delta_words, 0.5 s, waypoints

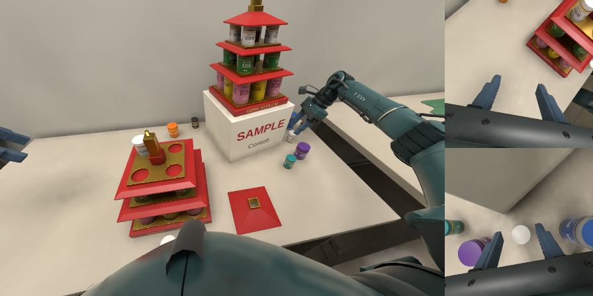R 315 380 523, -41 91 3, 8 0 100, 55. L -442 222 232, 38 87 32, 64 0 -77, 60. Base. Head -10 44. Camera 1198, 0 69 72, 100 0 0

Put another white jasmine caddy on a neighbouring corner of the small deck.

R left 1 down 38 away 1 tipaway 0 L down 2 near 1 tipaway 0 B500500500
